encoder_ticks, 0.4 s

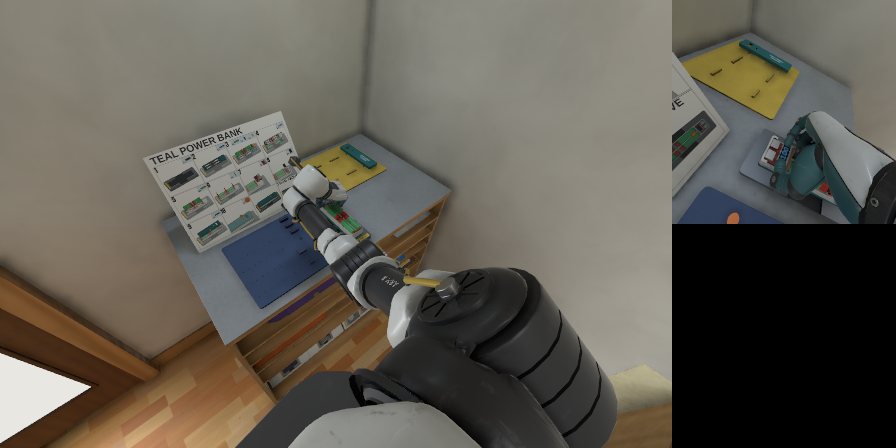R joints 34 20 49 -19 -70 95, 542 -524 862, 24 1 -97, -9 -100 -3, 12, tips 19 27 107, 18 64 108, 7 45 63, -10 43 56, -22 42 51. Torso joints 422. Base. Head -46 48. Camera 46 -58 1523, 47 -48 -75, -71 -70 0
2436,2275,2604,1832,1254,3128,12,19,27,107,18,64,108,7,45,63,-10,43,56,-22,42,51,422,0,0,2048,1529,2594

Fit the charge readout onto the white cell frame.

2434,2275,2607,1836,1248,3126,0,20,47,97,22,45,97,7,44,63,-11,42,56,-21,41,51,422,0,0,2048,1530,2594
